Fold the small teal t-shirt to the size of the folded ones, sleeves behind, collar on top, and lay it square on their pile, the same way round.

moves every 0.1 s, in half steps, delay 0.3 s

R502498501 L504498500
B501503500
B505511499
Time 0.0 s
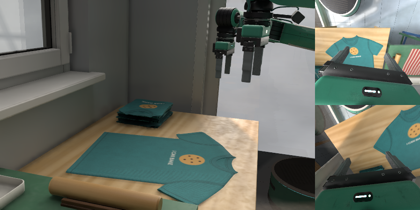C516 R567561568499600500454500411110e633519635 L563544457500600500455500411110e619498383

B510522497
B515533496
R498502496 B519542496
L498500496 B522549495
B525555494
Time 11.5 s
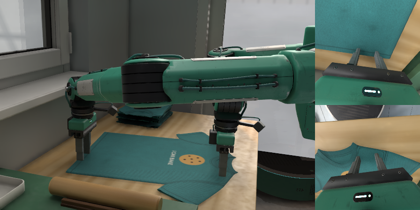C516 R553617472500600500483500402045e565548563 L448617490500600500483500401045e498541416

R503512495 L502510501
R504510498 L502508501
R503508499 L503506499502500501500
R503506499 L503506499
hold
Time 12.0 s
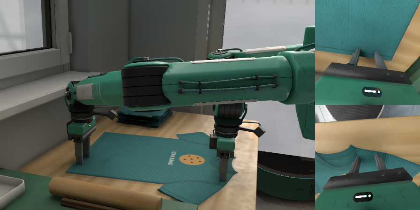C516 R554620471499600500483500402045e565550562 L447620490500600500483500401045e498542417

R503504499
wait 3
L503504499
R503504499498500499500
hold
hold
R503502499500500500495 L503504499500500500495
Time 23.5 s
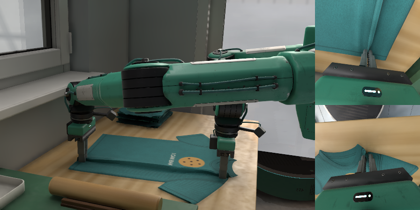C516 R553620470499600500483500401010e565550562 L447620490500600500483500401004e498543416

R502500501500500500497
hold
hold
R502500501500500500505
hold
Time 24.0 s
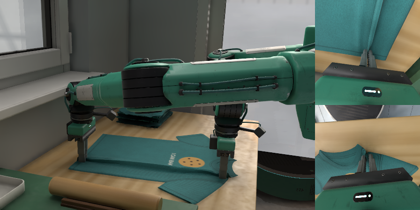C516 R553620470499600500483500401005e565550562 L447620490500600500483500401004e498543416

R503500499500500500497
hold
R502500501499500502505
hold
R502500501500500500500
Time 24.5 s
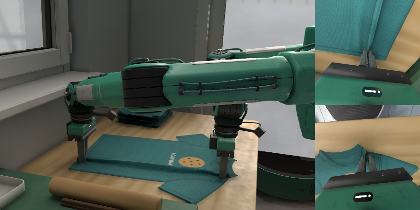C516 R553620470500600500483500402005e565550561 L447620490500600500483500401004e498543416

R502500501500500500497
hold
R503500499500500500505
hold
hold
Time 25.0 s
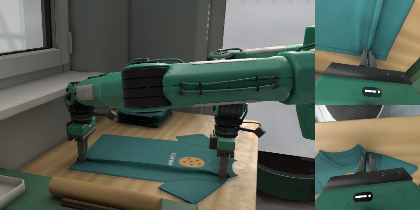C516 R553620470499600500483500401005e565550562 L447620490500600500483500401004e498543416

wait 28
R503500502500500500495
R503500502500500500495
R502502501
hold
hold
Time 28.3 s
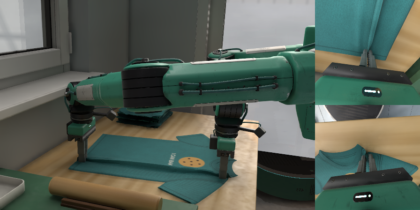C516 R554620470499600500483500401004e565550562 L447620490500600500483500401004e498543416

hold
R502502501500500500490
hold
hold
hold
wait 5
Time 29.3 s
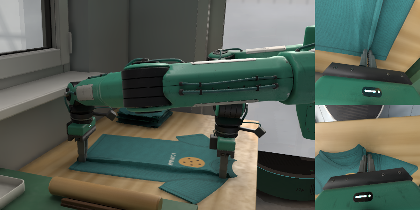C516 R553620470499600500483500402004e565550562 L447620490500600500483500401004e498543416

hold
R502496501 L502492501
R502488501 L502484501
R503478499498500499500 L502474501
R503468499 L502466501499500502500
R504458500 L502456501
R504452500501500498500 L500450500
R504450500 L503448499
R504448500 L503446499
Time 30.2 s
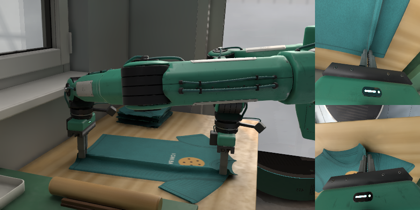C516 R553614470500600499483499402004e565546562 L447615491500600500483500401004e498540415

R504446500 L503444502e498474503
R506446501e500484500 L503444502e500472504
R506446501e500478504 L505444503e499474506
R506446501 L504446500
R503446502 L504444500
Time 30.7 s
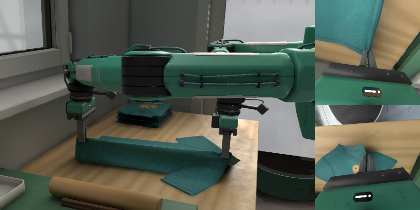C516 R554599470500600500483500402004e564539563 L447599491500600500483500401004e498533414

R503446502 L505444503
R506446501 L507444504
R508446502 L508446502
R508448502 L508448502
R506450501 L508450502
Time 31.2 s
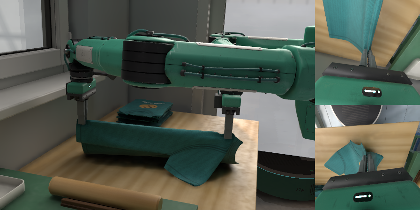C516 R555586471500600500483500402004e564531563 L448587491500600500483500401004e499527413

R506456501 L508456502
R505464503 L506462501e502484505
R503472502 L506470501e501484507
R504482500 L506480501
R504490500 L504490500
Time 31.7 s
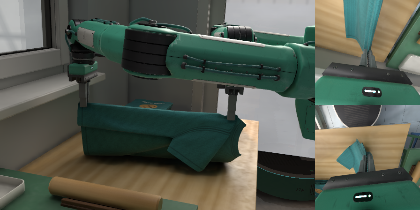C516 R556574471500600500483500402004e565525564 L449574491500600500483500401004e499522413

hold
hold
hold
hold
hold
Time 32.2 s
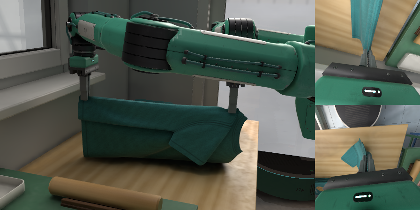C516 R556570471501600500483500402004e565523563 L449571491500600500483500401004e499521413

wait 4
R503492499 L502490501
R504482500 L503482499
R504472500 L504472500
R504466500 L505466498
R505458498 L505456498
R505450498e507460499 L505450498
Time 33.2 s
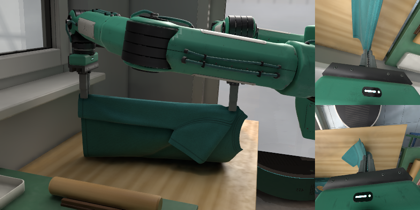C516 R556566471500600500483500402004e565522563 L449567491500600500483500401004e499519413

R505446498e512440502 L504444500
R507444499e512448502 L505442498
R507442499 L505442498
R505442498 L505444498e505474512
R505442498e514454499 L505442498e506470515
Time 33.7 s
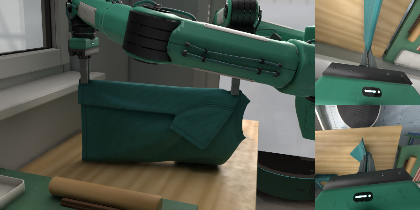C516 R557553471500600500483500402004e567510563 L450553491500600500483500401004e500514414

R505444498499500502500e521440500 L505442498
R507444499e519450499 L507444499
R507446499e514466496 L507446499
R505452498e516462495 L505452498
R504456498e523452497 L503456499
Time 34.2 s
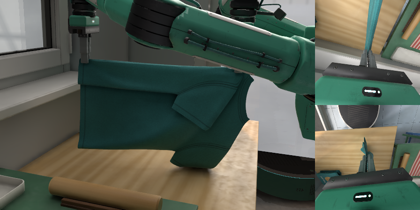C516 R558538470500600500483500402004e571497562 L451538490500600500483500401004e502507416

R504462500e517464498 L504460500
R506464501e510480499 L506464501
R504470500 L504470500
R503476499 L503474499
R503480499 L503480499500500500500
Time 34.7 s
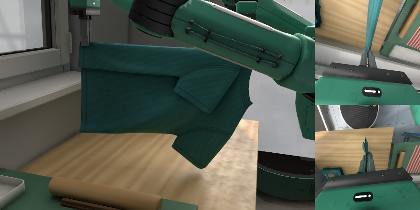C516 R559527470500600500483500402004e576487561 L451528490500600500483500401004e503502418

R504484500 L504484500
L504490500
hold
hold
hold
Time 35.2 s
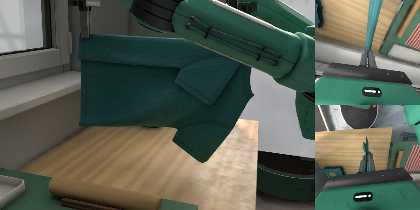C516 R559524470500600500483500402004e577485560 L451524490500600500483500401004e504500420

hold
hold
R506498501
hold
hold
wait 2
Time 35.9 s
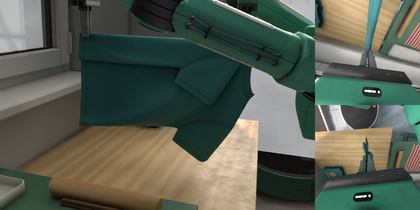C516 R559524470500600500483500402004e577485560 L451524490500600500483500401004e504500420

hold
R504500505 L504498505
R504502509 L506502510
R506506515 L507506516
R506508517 L508508518
R506512522 L508510523
R507514525 L509512526
R508516530 L508514530
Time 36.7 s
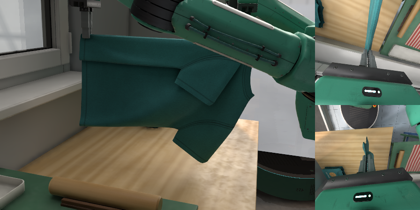C516 R559525472500600500483500402004e577486563 L452526492500600500483500401004e504501421

R507518532 L509518533
R508520534 L509520533
R509520533 L509520533
R510520531 L510520531
R510522531 L510520531
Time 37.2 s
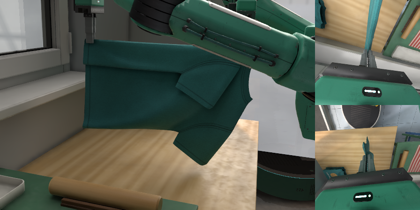C516 R560530480500600500483500402004e578490571 L453531500500600500483500401004e503503426

R509522533e510516535 L509522533e500506528
R509524533e511516534 L509522533
R510524531e509518533 L508522530
R509524528 L508522530
R508524527 L508524530
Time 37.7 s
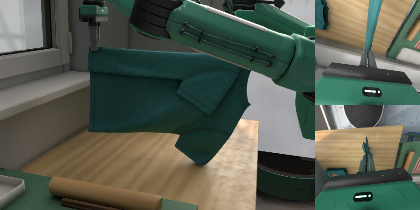C516 R562536488500600500483500402004e580494579 L455537508500600500483500401004e503504432

R508524530 L508524530
R508526530 L508524530
R508526530 L509524528
R509526528 L508524527
R509524528 L508526527
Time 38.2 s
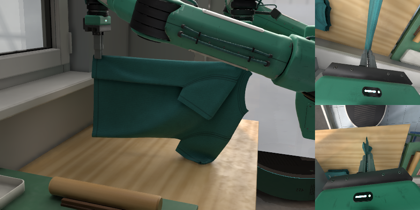C516 R563544497500600500483500402004e583499587 L456544517500600500483500401004e502508438

R508524527 L508524527
R508526527 L508524527
R508528527 L509526528
R508526527 L508526527
R508526527 L508524527
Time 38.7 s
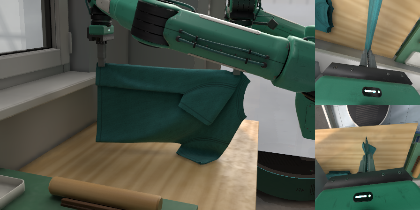C516 R565551504500600500483500402004e586505595 L458552524500600500483500401004e502511444

R508526527e519516527 L508526527
R508528527 L508526527e506510533
R508526527 L509526526
R509526526 L509524526
R509526526 L507526525
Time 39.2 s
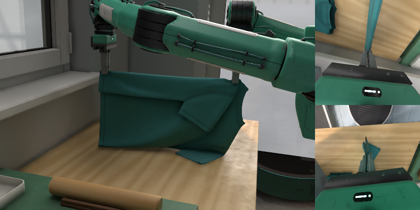C516 R566558511500600500483500402004e590510602 L459559531500600500483500401004e503515451

R509528526 L508526527
R506528526 L506526526
R507526525 L507524525
R506522522 L507524520
R505520519 L508522518
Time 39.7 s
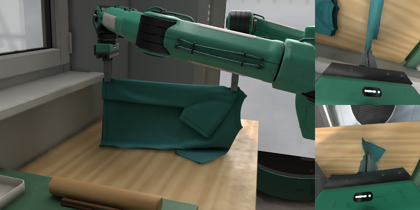C516 R567566519500600500483500402004e595516608 L460567539500600500483500401004e504519458

R506520517 L505518516
R506518515 L504514514
R505514512 L507514513
R504512509 L506512510
R504510509 L504510509
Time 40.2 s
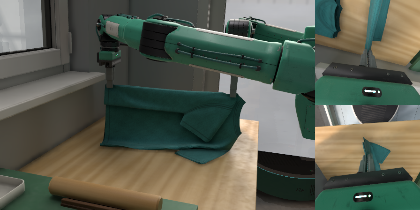C516 R568573525500600500483500402004e599521612 L461573545500600500483500401004e506522463

R502508508 L503506506
R503506506 L502504504
L502502501
hold
hold
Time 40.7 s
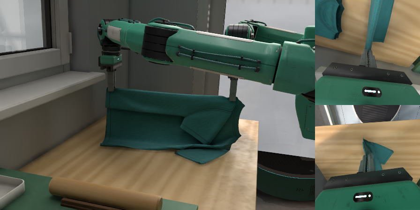C516 R569576528500600500483500402004e602523614 L462576548500600500483500401004e507524466

hold
hold
hold
R500498496 L502498497
hold
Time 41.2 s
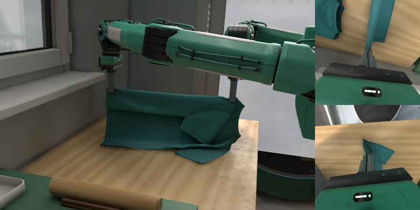C516 R569576528500600500483500402004e602523615 L462577548500600500483500401004e507524466

hold
hold
hold
hold
hold
